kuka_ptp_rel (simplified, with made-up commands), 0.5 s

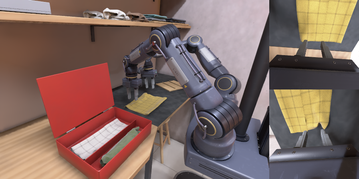R joints 14 48 36 75 -43 83 -60, 530 -186 78, -17 0 -99, 99 -1 -17, 40. L joints -25 50 -6 74 -13 68 -63, 526 40 75, -8 0 -100, -100 1 8, 40. Torso joints 442. Base. Camera 56 736 471, 51 -77 -38, -83 -56 2

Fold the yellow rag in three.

R: PTP_REL {A1 -5.25, A2 10.13, A3 -2.12, A4 -16.30, A5 0.60, A6 9.37, A7 -3.75}
R: GRIP(31.1)
L: PTP_REL {A1 0.93, A2 4.17, A3 -0.17, A4 -4.36, A5 -0.73, A6 -1.74, A7 -0.44}
L: GRIP(43.0)
